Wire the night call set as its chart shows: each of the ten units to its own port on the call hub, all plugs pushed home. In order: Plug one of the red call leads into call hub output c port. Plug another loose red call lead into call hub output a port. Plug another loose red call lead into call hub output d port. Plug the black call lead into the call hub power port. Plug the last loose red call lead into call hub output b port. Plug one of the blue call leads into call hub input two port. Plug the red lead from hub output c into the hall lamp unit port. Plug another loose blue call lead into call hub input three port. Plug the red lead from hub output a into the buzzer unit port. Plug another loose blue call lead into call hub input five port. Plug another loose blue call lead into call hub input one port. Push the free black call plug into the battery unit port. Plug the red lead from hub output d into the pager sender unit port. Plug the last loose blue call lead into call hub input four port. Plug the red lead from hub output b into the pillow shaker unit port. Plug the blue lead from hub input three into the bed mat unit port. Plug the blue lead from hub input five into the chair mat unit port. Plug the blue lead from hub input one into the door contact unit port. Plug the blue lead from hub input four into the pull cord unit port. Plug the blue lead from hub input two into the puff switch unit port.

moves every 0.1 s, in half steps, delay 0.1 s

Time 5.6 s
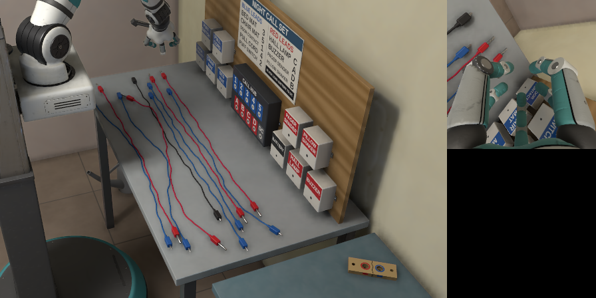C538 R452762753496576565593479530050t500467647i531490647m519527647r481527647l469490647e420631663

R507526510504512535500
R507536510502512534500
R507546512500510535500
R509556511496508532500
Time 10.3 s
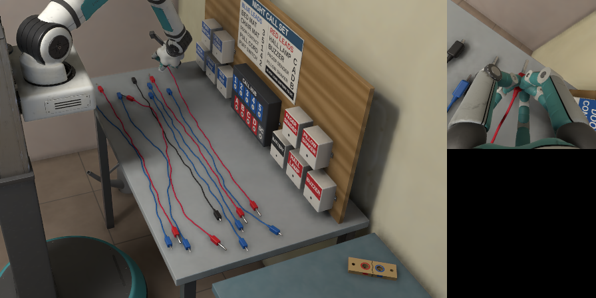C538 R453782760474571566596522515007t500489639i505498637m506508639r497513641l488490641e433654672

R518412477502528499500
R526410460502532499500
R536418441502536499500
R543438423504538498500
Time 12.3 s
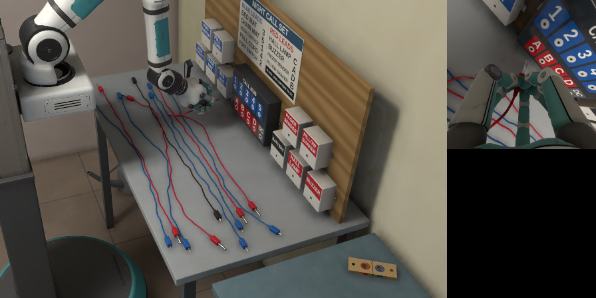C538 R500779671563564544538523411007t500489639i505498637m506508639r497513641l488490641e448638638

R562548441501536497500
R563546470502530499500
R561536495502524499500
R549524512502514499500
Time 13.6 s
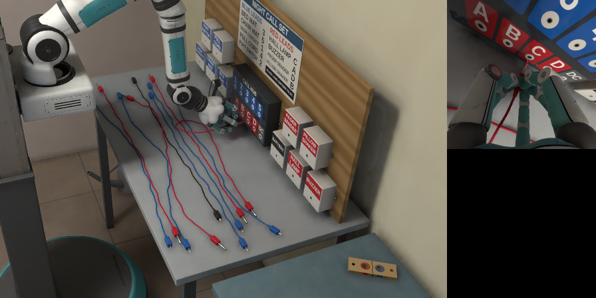C538 R520791665572563527515524404007t500489639i505498637m506508639r497513641l488490641e456651640

R506498499
R507498501
R510498502
R510498502
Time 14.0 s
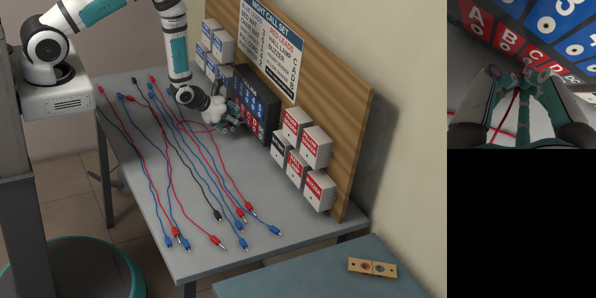C538 R522791666572563527515524404007t500489639i505498637m506508639r497513641l488490641e457651640

R510498502
hold
hold
R499496498
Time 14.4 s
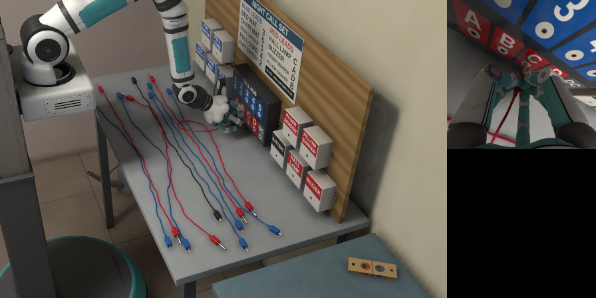C538 R524791666572563527515524404007t500489639i505498637m506508639r497513641l488490641e457652640

hold
hold
hold
R502498499
R504498500
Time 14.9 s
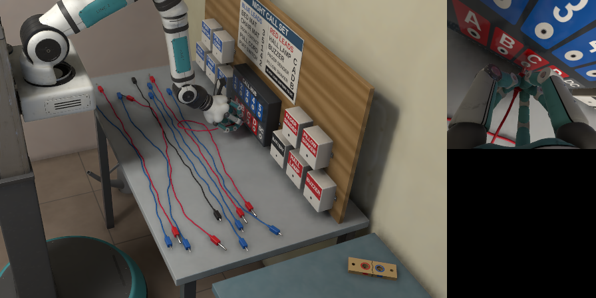C538 R524790666572563527515524404007t500489639i505498637m506508639r497513641l488490641e457652640

R508498503
R512498503
R516498506501500497500i483506486
R516498506
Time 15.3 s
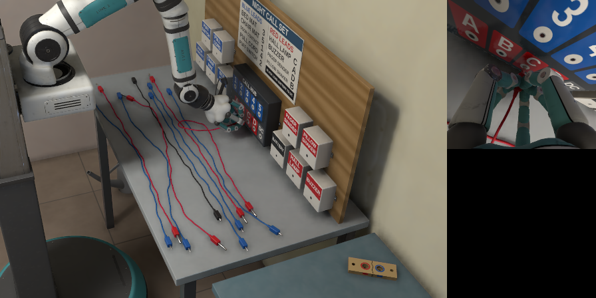C538 R526791667573563527515524404007t500489639i505498637m506508639r497513641l488490641e457652640

R516498506
R518496507
R523496508
R524498509
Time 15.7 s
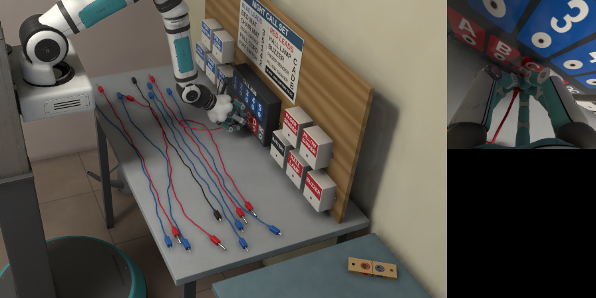C538 R528791668573563527515524404007t500490639i505498637m506508639r497513641l488490641e457653640

R521496508
R518496507
R518496507
R518496505
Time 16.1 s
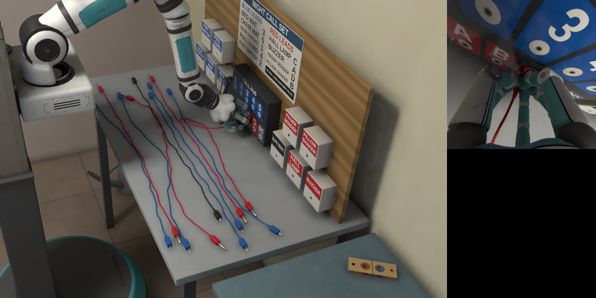C538 R529791669572564527515524404007t500490639i505498636m506508639r497513641l488490641e457653640

R512496503
R507498501
R504498500
hold
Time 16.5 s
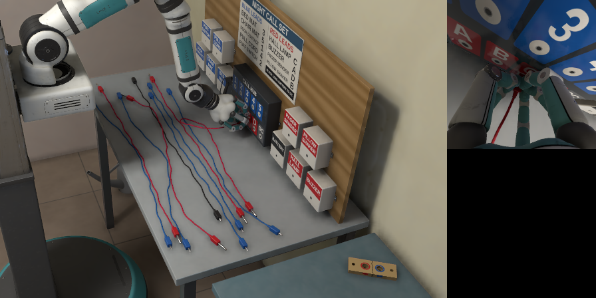C538 R529791669573563527515524404007t500490639i505498637m506508639r497513641l488490641e457653640

hold
R507496501501500497500t500506496i491503493m492489491r507486490l514509490
R507494501502500495500t500499500i499500500m500499500r500499500l501500500
R504494500508500483500i501500500m500501500r500501500l499500500
R504494498513500475500m500501500
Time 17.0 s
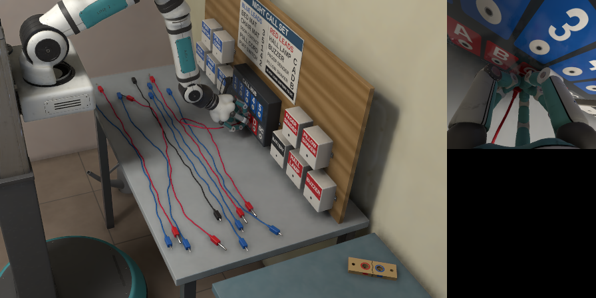C538 R530790669574561528516525404010t500487640i506497638m506509640r496515642l487489642e458655641

R496496495513500475500t500501499i500500499m500500499r500500499
R493494494510500478500t500500499i500500499m500500499l500500499
R493490494505500487500t500496500i504498500m502503500r497502499l496500499
R493488494502500495500t500487504i515495506m508511504r491508502l487500502
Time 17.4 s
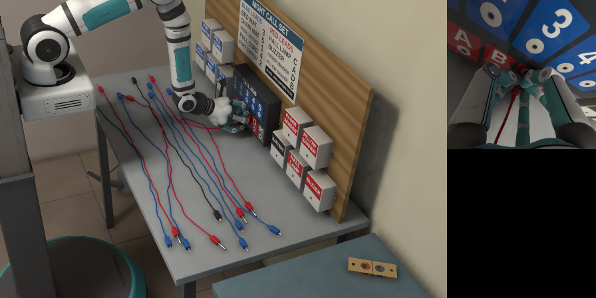C538 R529789669583545532520529407013t500486640i508497637m508510640r495516642l485488642e460660641

R493484494t500485505i519494507m509513505r489509503l483499503
R491482493499502503500t500487505i518495507m509512505r490508504l487501504
R483478492495502513500t500492504i512497505m506508504r493505503
R476474489488500527500t500495502i507498503r496503502
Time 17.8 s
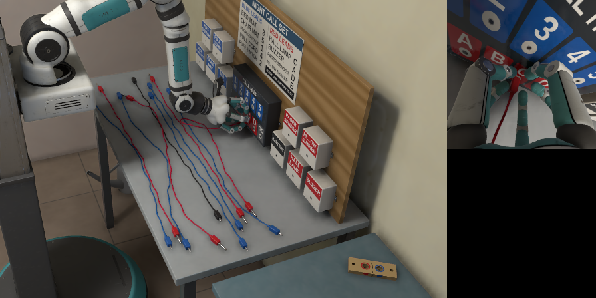C538 R528786668583546531519529406041t500471645i525492644m516523645r484524645l470488645e458655641

R464464483486498532500i504499502m502503501l499501501
R455456480486498532500
R447458488489492520500r499500500
R442464503495484509500r499500500
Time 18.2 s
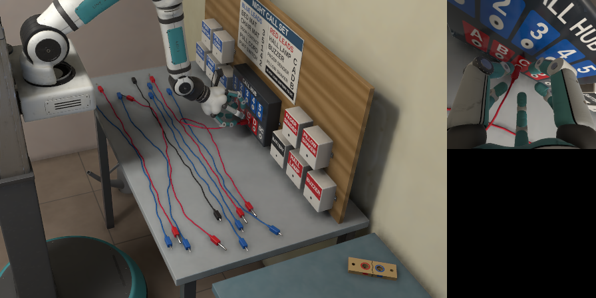C538 R519779665570566527515523404049t500467646i530490647m519526646r482526646l469489646e449638637

R435474521499474503500
R434480539500468500500
R433486551500464500500
R435490556500464500500
